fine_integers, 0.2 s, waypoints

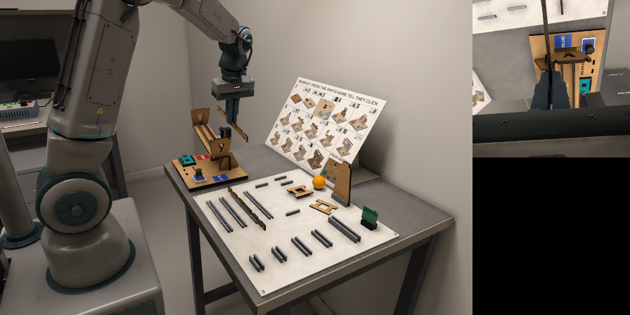R 478 239 1082, 0 15 -99, -100 1 0, 3. Base. Camera 123 -554 1370, 38 82 -43, 90 -43 -1
47844,23917,108224,-21273,21541,1600,309,0,0,0

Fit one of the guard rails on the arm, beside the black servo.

47466,28972,108604,-21085,21356,1988,15,2,0,3
